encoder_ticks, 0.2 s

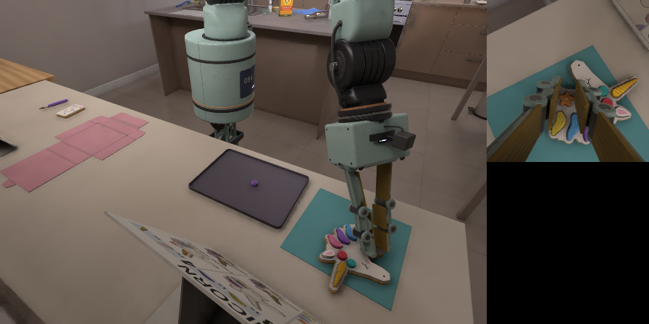R joints 37 53 109 8 -12 -5, 743 -557 45, 38 -33 -86, -66 -75 0, 23. Torso joints 224. Camera 677 -951 486, -40 67 -62, 86 51 0
2473,2648,3289,2142,1909,1995,23,224

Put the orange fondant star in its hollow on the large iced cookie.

2473,2647,3289,2142,1909,1995,38,223
